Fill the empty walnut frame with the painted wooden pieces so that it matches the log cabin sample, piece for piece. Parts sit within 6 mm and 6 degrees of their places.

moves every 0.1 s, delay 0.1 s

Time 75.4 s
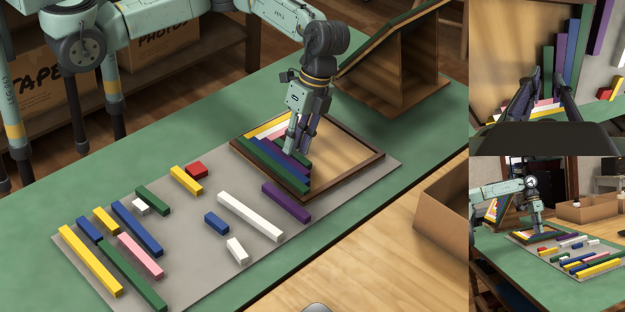C541 R534728523480597484424474441024e497679608

hold
R501500500
R503498502
R505491504
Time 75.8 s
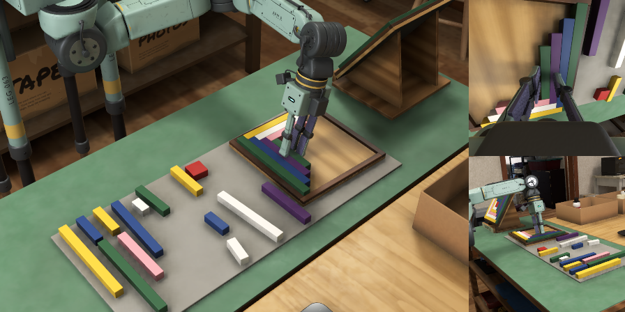C541 R533728522480597484424474441024e497679608

R504485504
R492486498501500499500
R478491490e497489502
R464496482502500498500e497488501
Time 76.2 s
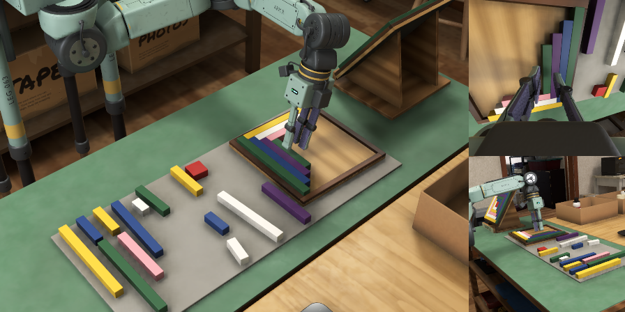C541 R532723522480597485424475440024e497676608

R455498478502499497500e498488499
R451499476502499497500e499489496
R452499477502499497500e501490492
R451499477502500498500e502488488
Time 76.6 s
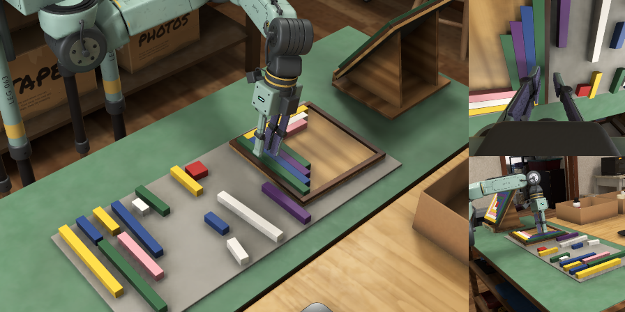C541 R514722514485598487423480439024e496671607

R451499477502500498500e503487484
R451500476502500498500e504486480
R451500476502499498500e504485476
R452500476502499498500e504484472
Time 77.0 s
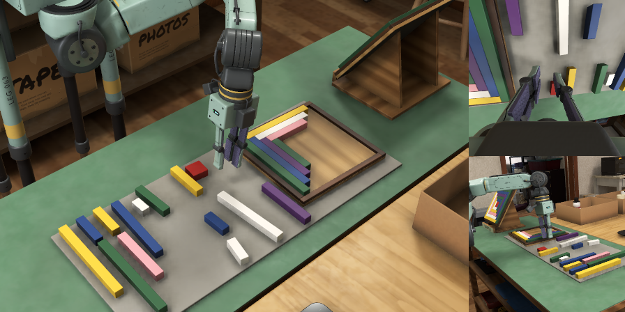C541 R496722505488599490423485438024e497667601

R452500477502500497500e508495467
R452500477502500497500e510502462
R451500476502500498500e507496458
R451500476502500498500e506498453
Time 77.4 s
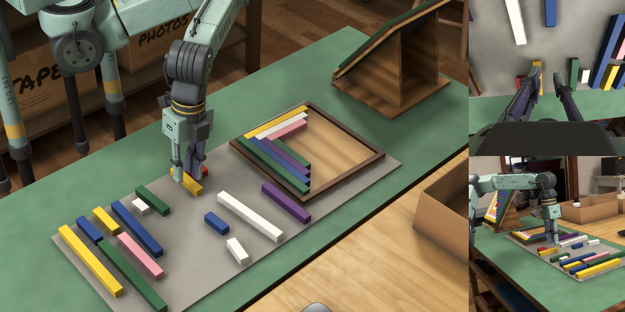C541 R476722496493600494423491437024e500663588

R451500477502499498500e505503449
R451502476502499498500e502503446
R453504476502500497500e499506442
R457507479502500498500e496506447
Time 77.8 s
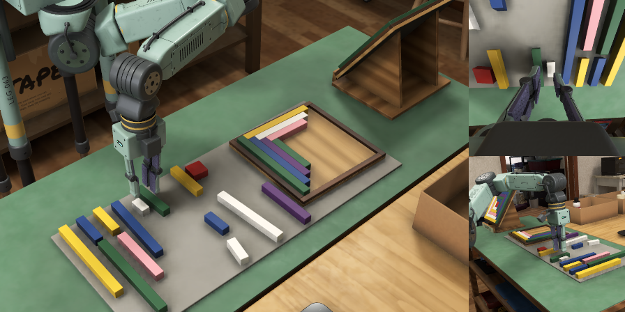C541 R456722486497600497423496436024e501662567

R464509483502500498500
R475507488
R484505492
R493503497
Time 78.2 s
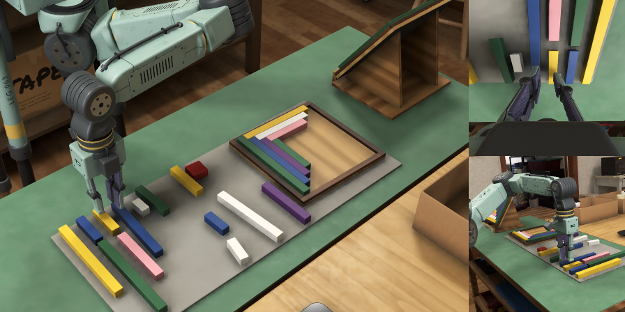C541 R440725478500600500423500436024e498663547

hold
R500500500500500500500
hold
hold
R500504500
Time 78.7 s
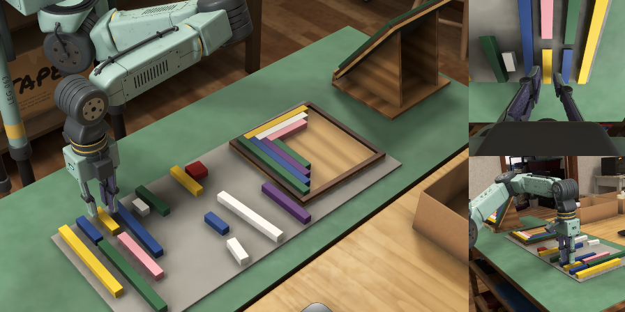C541 R439726478500600500423500436024e498663546

R499508500
R499510500
R500509500
R500506500500499500500
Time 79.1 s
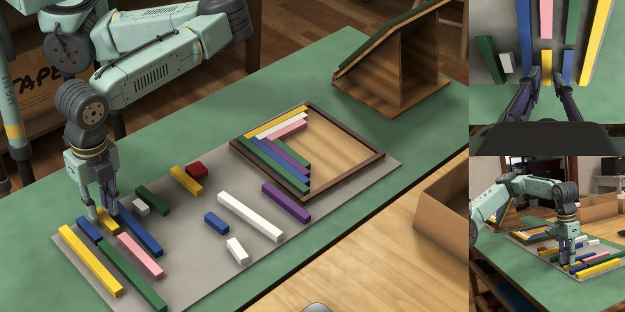C541 R438728478500600500423500436024e498664545

hold
hold
R500500500500500500489
hold
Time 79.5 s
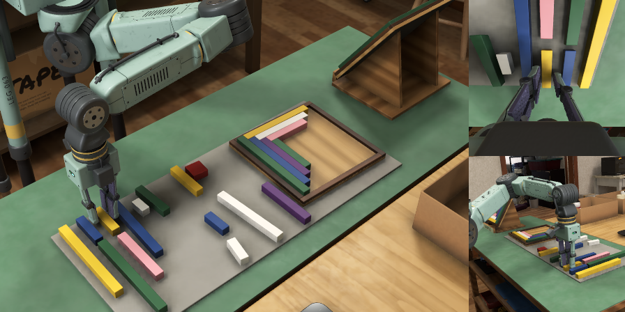C541 R438730478500600500424500435024e499665545

hold
hold
hold
hold
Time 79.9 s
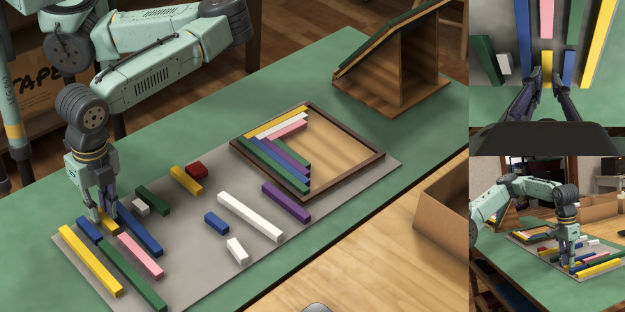C541 R438730478500600500424500435017e499665545

R500498500500500500494
R500488500
R502478500500501500500
R507476504500503500500
R515482509499507501500e504497521
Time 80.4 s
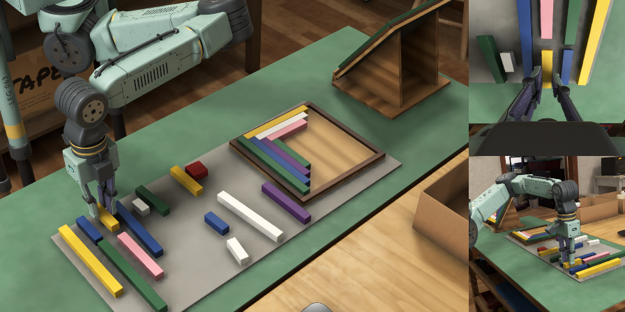C541 R439725478500600500423500436017e498664546

R527488516499513502500e510506535
R537493522499517502500e513516544
R542496525499519503500e512522547
R543498526499519503500e510525548
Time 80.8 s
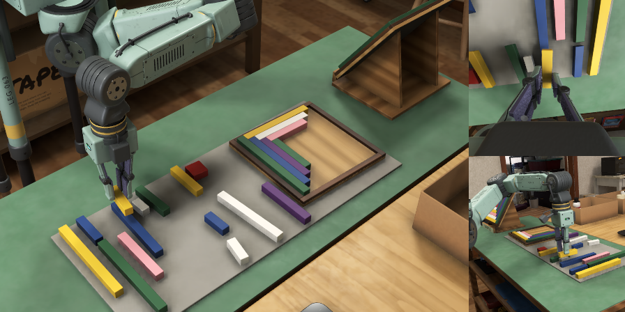C541 R451719485497600498412497452017e503668564

R543500526499520503500e506524545
R543501525499520502500
R544500526500520502500e500519538
R543500526500519503500e495504537
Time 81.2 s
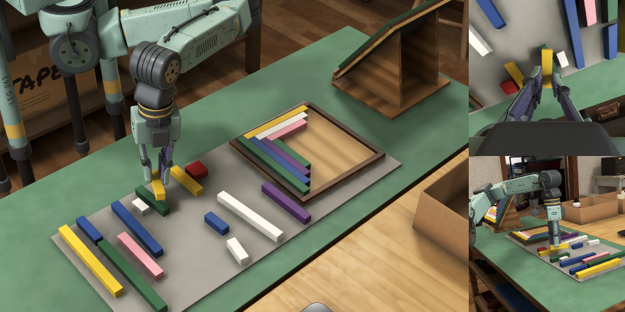C541 R467719494492600497403492475017e505676578

R542500525501520503500e493496534
R542500525500520502500e491491531
R543500526500520502500e490487527
R543500526501519503500e490485525
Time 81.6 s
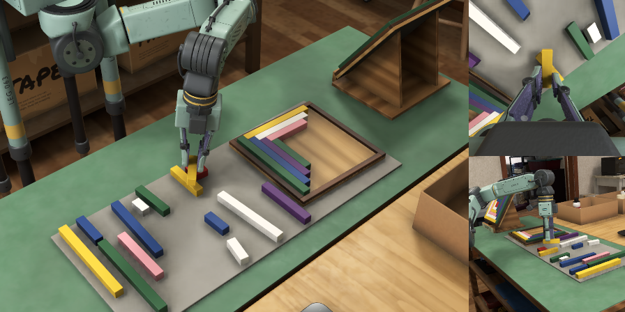C541 R484719505488599500401488503017e502677593

R542500525501519503500e491486518
R543500526501520502500e492488514
R543500526501521502500e493488510
R542500525501520502500e495488505
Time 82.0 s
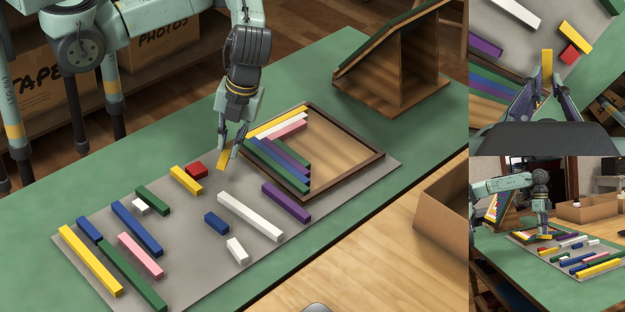C541 R502719516484599505406483530017e499672601

R543499525502520502500e497492502
R544500526502520502500e497488499
R543501526502520502500e499491496
R543501526502520502500e501498496
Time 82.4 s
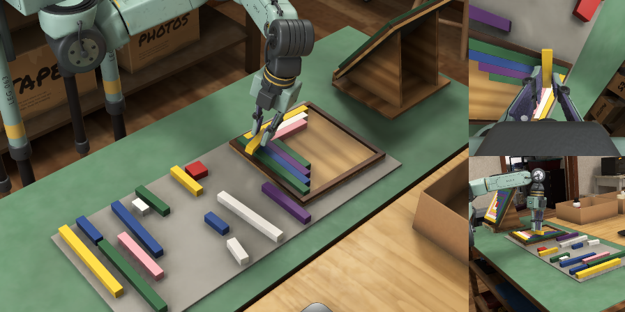C541 R520719526482598512419479554017e497668602

R538503523502518501500e502499494
R531505518502515501500e500492493
R522504513502511500500e499491494
R514502508501507500500
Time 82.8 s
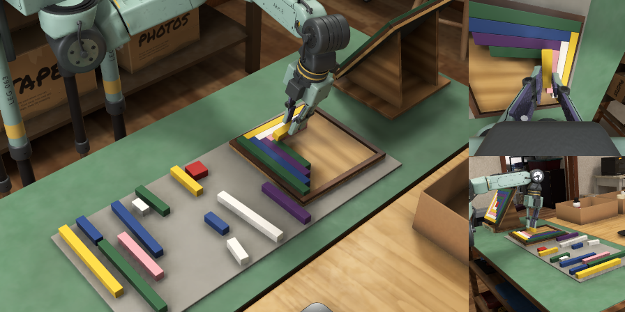C541 R536720536482597518436475572017e497666600

R507501504
hold
hold
hold
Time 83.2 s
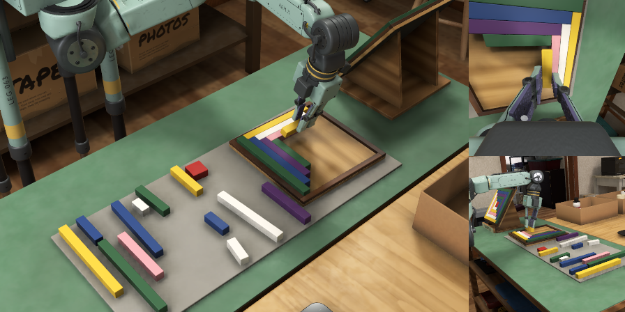C541 R540721538484597520440474576017e497665599

hold
R500507499500501500500
R501513499
R501515500
R500512500
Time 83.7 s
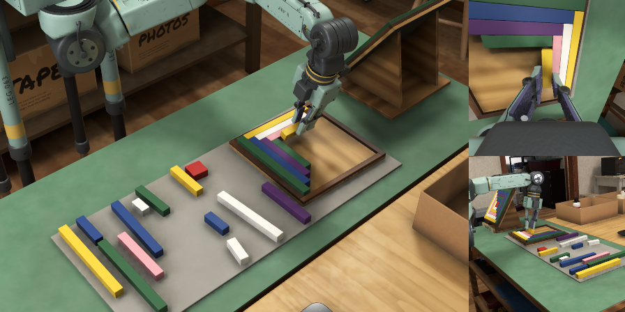C541 R540724538484596521441474576017e498668599

R498508499
R497505498
R498502498
R499501499500500500510
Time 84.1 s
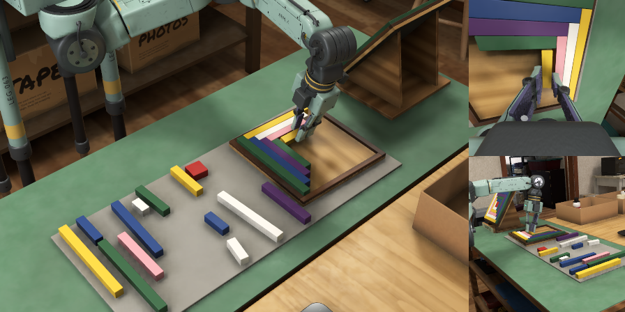C541 R539727537484597520441474576017e498669600

R500500500500500500507
hold
hold
R499500499
